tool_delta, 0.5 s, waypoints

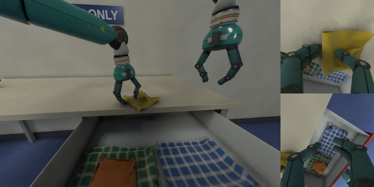R 245 60 310, 10 100 -1, 60 -7 -80, 29, tips 0 -24 145, 12 22 146, -12 22 146. L -48 164 388, 13 99 9, 81 -16 56, 42, tips 0 30 145, 12 -29 147, -12 -29 147. Base. Head -6 20. Camera 986, 0 34 94, 100 0 0

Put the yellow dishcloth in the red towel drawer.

R500500500500500500501t500500500i500500500m500500500 L500506503506500500485t500492500i500508500m500508500 E500500
